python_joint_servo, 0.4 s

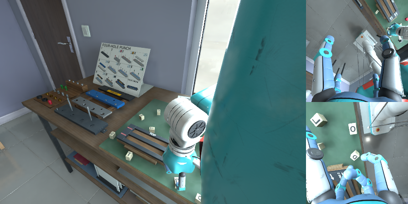R joints -7 55 -48 126 28 -79 24, 174 -309 73, 0 -2 -100, 84 54 -2, 73, tips 0 -104 101, 21 0 123, 0 -17 79, -21 0 123. L joints 103 16 -68 89 -78 95 4, 348 -67 477, 0 0 -100, 0 -100 0, 126, tips 0 73 123, 73 0 123, 0 -73 123, -73 0 123. Torso joints 650. Base. Head -60 32. Camera 121 -78 466, 42 -73 -53, -87 -50 0
right.servo_j([-0.114, 0.957, -0.833, 2.206, 0.486, -1.386, 0.412])
right.gripper.move(0.073)
right.move_thumb(0.000, -0.104, 0.101)
right.move_index(0.021, 0.000, 0.123)
right.move_middle(0.000, -0.017, 0.079)
right.move_ring(-0.021, 0.000, 0.123)
left.servo_j([1.803, 0.287, -1.182, 1.546, -1.354, 1.652, 0.075])
left.gripper.move(0.126)
left.move_thumb(0.000, 0.073, 0.123)
left.move_index(0.073, 0.000, 0.123)
left.move_middle(0.000, -0.073, 0.123)
left.move_ring(-0.073, 0.000, 0.123)
torso.move(0.650)
base.move(0.000, 0.000, 0.000)
head.move(-1.048, 0.560)

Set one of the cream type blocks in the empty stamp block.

right.servo_j([-0.123, 0.952, -0.840, 2.170, 0.475, -1.350, 0.399])
right.move_thumb(0.000, -0.105, 0.099)
right.move_index(0.021, 0.000, 0.124)
right.move_middle(0.000, -0.017, 0.080)
right.move_ring(-0.021, 0.000, 0.124)
